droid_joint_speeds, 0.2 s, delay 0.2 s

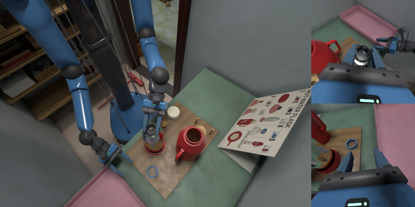R joints 25 -4 78 53 -39 110, 539 -304 101, 80 19 -57, 22 -97 -1, 61. L joints -28 7 96 26 -54 148, 536 -122 266, 48 -67 -57, -81 -58 0, 43. Torso joints 831. Base. Camera 741 -228 867, -41 29 -86, 65 75 -6

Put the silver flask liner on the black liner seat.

[0.00, -0.01, 0.01, 0.00, 0.00, 0.00, 0.23, 0.00, 0.00, 0.01, 0.00, -0.01, 0.00, 0.09, 0.000, 0.000, 0.000, 0.00]
